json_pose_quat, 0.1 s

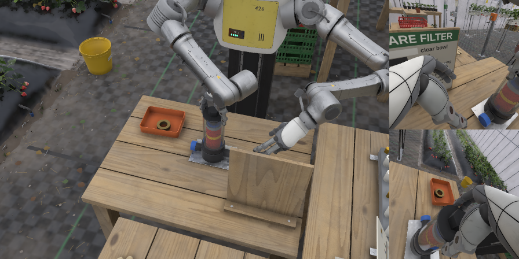R 550 -27 222, 0 0 -100, -54 -84 0, 76, tips 11 4 134, 26 96 135, 7 97 136, -11 43 71. L 603 170 202, -16 -62 -76, -97 25 0, 85, tips 10 0 134, 25 -101 136, 7 -101 135, -11 -44 71. Base. Camera 1483 216 1186, -65 -22 -73, -30 95 -2
{"right": {"position": [0.550, -0.027, 0.222], "rotation": [0.001, 0.960, -0.279, -0.001], "gripper": 0.076, "thumb": [0.011, 0.004, 0.134], "index": [0.026, 0.096, 0.135], "middle": [0.007, 0.097, 0.136], "ring": [-0.011, 0.043, 0.071]}, "left": {"position": [0.603, 0.170, 0.202], "rotation": [0.271, 0.573, -0.744, 0.210], "gripper": 0.085, "thumb": [0.010, 0.000, 0.134], "index": [0.025, -0.101, 0.136], "middle": [0.007, -0.101, 0.135], "ring": [-0.011, -0.044, 0.071]}, "base": [0.000, 0.000, 0.000]}

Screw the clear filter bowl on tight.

{"right": {"position": [0.550, -0.026, 0.223], "rotation": [-0.002, 0.941, -0.337, 0.000], "gripper": 0.059, "thumb": [0.013, 0.039, 0.130], "index": [0.024, 0.078, 0.134], "middle": [0.007, 0.080, 0.133], "ring": [-0.011, 0.043, 0.068]}, "left": {"index": [0.025, -0.102, 0.136], "middle": [0.007, -0.102, 0.135]}}
